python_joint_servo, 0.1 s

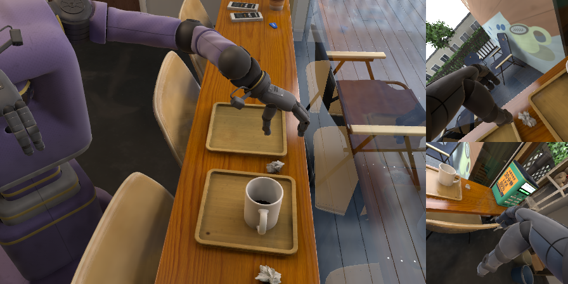R joints 125 13 -80 111 -101 101 -84, 462 8 274, 0 0 -100, 100 0 0, 83, tips 17 -11 104, 26 92 107, 7 92 107. L joints 77 59 -51 88 34 -83 63, 656 505 139, 14 10 -99, -71 -68 -17, 61, tips 17 -2 106, 26 -78 107, 7 -78 107. Torso joints 202. Camera 1066 -39 703, -58 46 -67, 63 78 0
right.servo_j([2.188, 0.220, -1.396, 1.946, -1.768, 1.770, -1.459])
right.gripper.move(0.083)
right.move_thumb(0.017, -0.011, 0.104)
right.move_index(0.026, 0.092, 0.107)
right.move_middle(0.007, 0.092, 0.107)
left.servo_j([1.346, 1.032, -0.886, 1.532, 0.601, -1.448, 1.097])
left.gripper.move(0.061)
left.move_thumb(0.017, -0.002, 0.106)
left.move_index(0.026, -0.078, 0.107)
left.move_middle(0.007, -0.078, 0.107)
torso.move(0.202)

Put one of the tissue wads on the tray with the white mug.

right.servo_j([2.190, 0.219, -1.394, 1.947, -1.769, 1.772, -1.458])
left.servo_j([1.326, 1.025, -0.853, 1.536, 0.587, -1.457, 1.087])
left.move_thumb(0.017, -0.001, 0.106)
left.move_index(0.026, -0.079, 0.107)
left.move_middle(0.007, -0.079, 0.107)
torso.move(0.199)
